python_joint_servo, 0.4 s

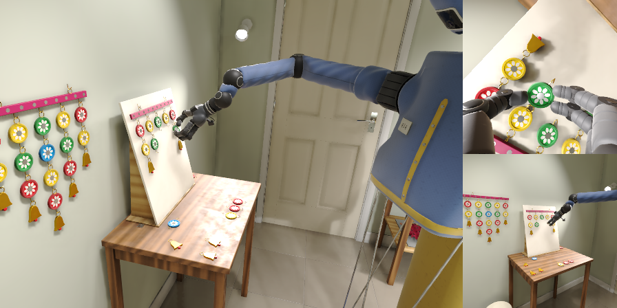R joints 103 68 -109 110 -49 -41 12, 898 -535 329, 76 -24 -60, -7 89 -44, 39, tips 0 -31 159, 15 30 160, -15 30 160. Torso joints 759. Base. Camera 770 806 720, -9 -93 -35, -100 7 6
arm.servo_j([1.805, 1.189, -1.901, 1.915, -0.851, -0.717, 0.216])
arm.gripper.move(0.039)
arm.move_thumb(0.000, -0.031, 0.159)
arm.move_index(0.015, 0.030, 0.160)
arm.move_middle(-0.015, 0.030, 0.160)
torso.move(0.759)
base.move(0.000, 0.000, 0.000)

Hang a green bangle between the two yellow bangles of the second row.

arm.servo_j([1.797, 1.186, -1.902, 1.907, -0.828, -0.722, 0.203])
arm.gripper.move(0.024)
arm.move_thumb(0.000, -0.022, 0.155)
arm.move_index(0.015, 0.021, 0.157)
arm.move_middle(-0.015, 0.023, 0.157)
